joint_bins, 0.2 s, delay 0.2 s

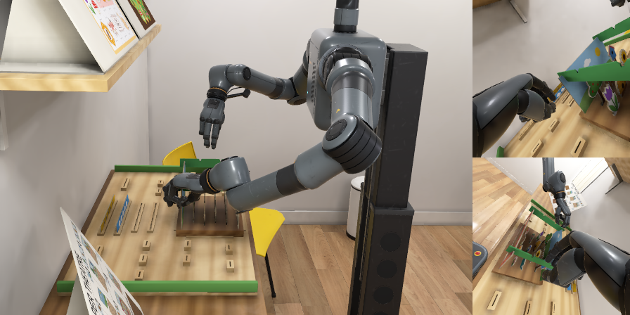R joints 7 54 -21 139 69 -72 -27, 414 -121 210, 9 1 -100, 18 98 2, 17, tips 17 29 124, 25 62 125, 6 62 125, -12 33 67. L joints 3 76 -50 116 -43 -13 106, 474 187 124, 32 -23 -92, -82 42 -39, 5, tips 19 -52 119, 26 -73 125, 6 -73 125, -12 -33 68. Torso joints 811. Base. Camera 300 1515 704, 2 -95 -31, -100 -3 3

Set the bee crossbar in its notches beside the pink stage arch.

93 124 153 129 135 149 113 44 128 128 128 128 128 128 128 128 128 128 128 128 172 107 99 116 177 100 109 12 128 128 128 128 128 128 128 128 128 128 128 128 128 128 128 128
